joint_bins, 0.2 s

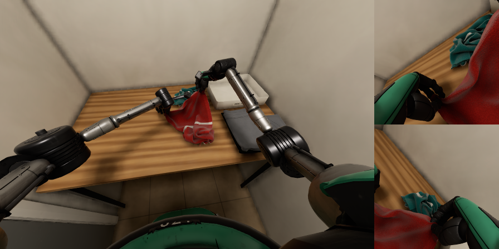R joints 49 19 -23 74 32 -67 -2, 680 -192 160, 11 4 -99, 94 32 12, 0, tips 16 46 121, 22 59 126, 3 56 125, -13 51 121, -28 53 109. L joints 66 13 -78 68 24 -70 74, 632 4 70, 6 2 -100, -98 -20 -7, 0, tips 17 -47 121, 29 -58 125, 5 -57 124, -13 -54 121, -28 -56 109. Torso joints 307. Base. Head -9 46. Camera 120 -35 562, 63 -9 -77, -15 -99 -1

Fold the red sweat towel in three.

126 129 129 139 125 123 136 0 128 128 128 128 128 128 128 128 128 128 128 128 128 128 128 133 139 131 145 133 121 125 0 128 128 128 128 128 128 128 129 128 128 128 128 128 128 128 128 128 128 128 128 128
